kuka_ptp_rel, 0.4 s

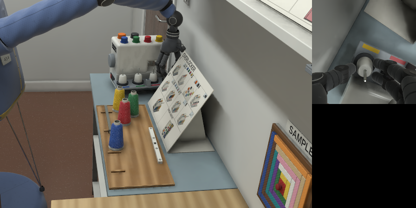R joints 120 -9 -123 68 -66 42 -55, 850 208 109, -1 0 -100, -76 -65 1, 33, tips 0 -28 176, 15 27 177, -15 27 177. Torso joints 469. Base. Camera 786 -1751 905, 1 90 -45, 100 3 8

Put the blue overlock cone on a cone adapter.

PTP_REL {A1 1.18, A2 -0.11, A3 0.05, A4 -0.49, A5 -0.77, A6 1.32, A7 -0.74}
GRIP(35.8)
SET_thumb({thumb_x 0.0, thumb_y -0.6, thumb_z 1.0})
SET_index({index_x 0.0, index_y 0.8, index_z 1.1})
SET_middle({middle_x 0.0, middle_y 0.1, middle_z 1.1})
